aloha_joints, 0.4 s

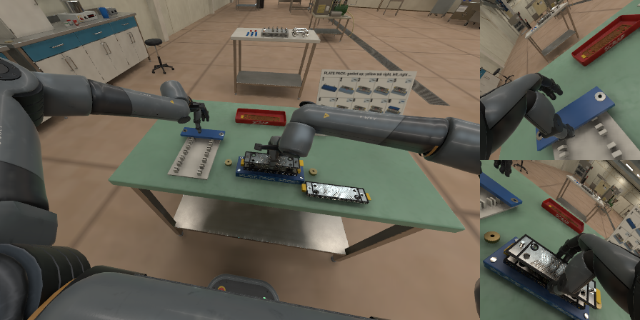R joints 81 59 -80 109 -125 63 -101, 547 -50 85, 2 8 -100, 100 1 2, 53, tips 17 12 123, 27 82 125, 6 82 124, -16 81 121. L joints 98 66 -119 91 75 -27 61, 711 273 92, 1 -7 -100, -100 1 -1, 71, tips 17 -3 123, 28 -90 125, 6 -91 125, -17 -90 121. Torso joints 641. Base. Camera 127 11 543, 65 9 -75, 14 -99 0
[1.708, 1.154, -2.073, 1.584, 1.306, -0.472, 1.059, 0.74, 0.017, -0.003, 0.123, 0.028, -0.090, 0.125, 0.006, -0.091, 0.125, -0.017, -0.090, 0.121, 1.407, 1.034, -1.397, 1.905, -2.186, 1.108, -1.769, 0.55, 0.017, 0.012, 0.123, 0.027, 0.082, 0.125, 0.006, 0.082, 0.124, -0.016, 0.081, 0.121, 0.641, 0.000, 0.000, 0.000]

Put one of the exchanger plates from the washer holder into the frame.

[1.707, 1.156, -2.073, 1.584, 1.307, -0.470, 1.056, 0.75, 0.017, -0.002, 0.123, 0.027, -0.091, 0.125, 0.006, -0.090, 0.125, -0.016, -0.091, 0.121, 1.403, 1.031, -1.399, 1.904, -2.195, 1.105, -1.764, 0.39, 0.018, 0.032, 0.121, 0.026, 0.071, 0.124, 0.006, 0.076, 0.123, -0.016, 0.079, 0.121, 0.641, 0.000, 0.000, 0.001]
